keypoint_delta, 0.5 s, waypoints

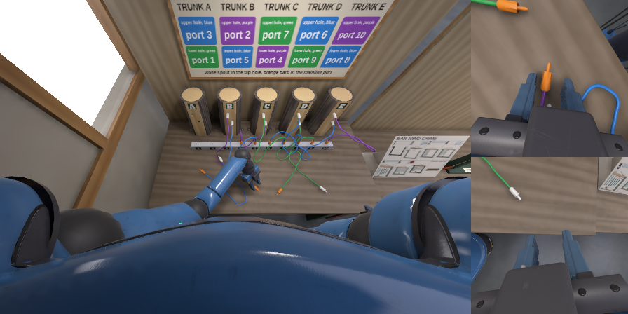R 548 643 116, 22 84 50, 91 -36 19, 36. L 110 837 271, 35 87 -34, -69 -1 -73, 37. Base. Head 0 62. Camera 1738, 0 88 47, 100 0 0

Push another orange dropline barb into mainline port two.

R500500500 L502531498503502503502501504
